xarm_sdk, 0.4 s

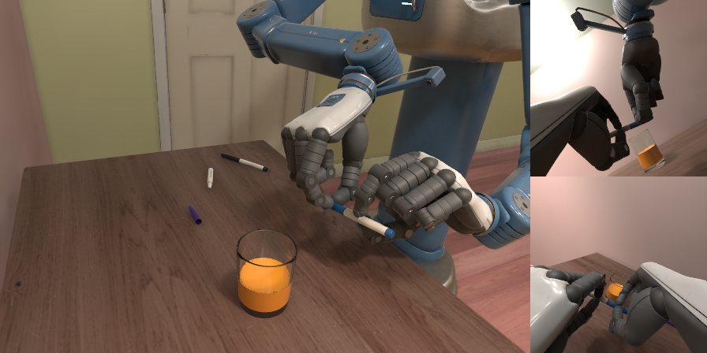R 644 398 101, 17 34 -92, 97 12 22, 0, tips 25 53 155, 26 77 157, 9 64 88, -14 61 79, -31 60 72. L 640 453 113, 93 -14 -34, -34 2 -94, 0, tips 27 -52 155, 26 -76 157, 9 -64 89, -14 -61 80, -31 -60 72. Camera 983 772 394, -46 -77 -44, -87 49 6
right.set_servo_cartesian([644.3, 397.8, 100.8, 166.7, -18.3, 101.2])
right.set_gripper_position(0)
right.move_thumb(24.8, 52.8, 154.5)
right.move_index(26.0, 77.5, 157.5)
right.move_middle(9.1, 64.1, 88.4)
right.move_ring(-14.1, 61.3, 79.4)
right.move_little(-31.2, 59.6, 71.8)
left.set_servo_cartesian([640.2, 453.3, 113.2, -110.1, -1.4, -97.9])
left.set_gripper_position(0)
left.move_thumb(26.8, -51.6, 155.0)
left.move_index(26.2, -75.7, 157.5)
left.move_middle(9.1, -64.1, 89.1)
left.move_ring(-14.2, -61.0, 79.8)
left.move_little(-31.3, -59.5, 72.4)

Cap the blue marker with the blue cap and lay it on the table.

right.set_servo_cartesian([644.9, 392.3, 99.9, 166.7, -18.1, 101.1])
right.move_thumb(29.2, 71.5, 145.6)
right.move_index(30.7, 56.7, 142.9)
right.move_middle(9.1, 64.4, 87.8)
right.move_ring(-14.3, 61.5, 79.3)
right.move_little(-30.5, 59.5, 71.9)
left.set_servo_cartesian([640.6, 451.3, 113.4, -110.1, -1.5, -97.8])
left.move_thumb(29.9, -73.0, 143.6)
left.move_index(31.1, -55.1, 144.0)
left.move_middle(9.0, -64.2, 89.1)
left.move_ring(-14.6, -60.9, 80.1)
left.move_little(-30.3, -59.0, 73.0)
